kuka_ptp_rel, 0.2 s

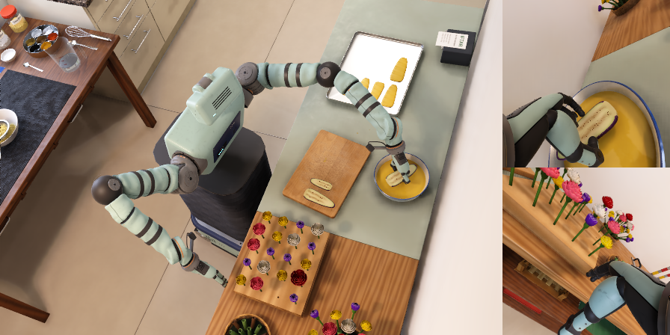R joints 44 147 -68 137 -58 10 172, 338 -452 57, -5 1 -100, 100 0 -5, 81, tips 13 -10 103, 18 89 104, 3 90 105. L joints 111 47 -108 53 138 -45 0, 738 182 50, -1 0 -100, -86 50 1, 25, tips 13 -14 91, 14 -66 92, 5 -38 54. Torso joints 151. Base. Camera 962 -657 1672, -39 33 -86, 84 51 -18

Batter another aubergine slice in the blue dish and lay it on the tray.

R: PTP_REL {A1 0.18, A2 0.05, A3 -0.18, A4 0.04, A5 0.01, A6 0.03, A7 -0.11}
L: PTP_REL {A1 -2.40, A2 -0.25, A3 -0.02, A4 1.22, A5 -2.58, A6 3.89, A7 -0.36}
L: GRIP(10.5)
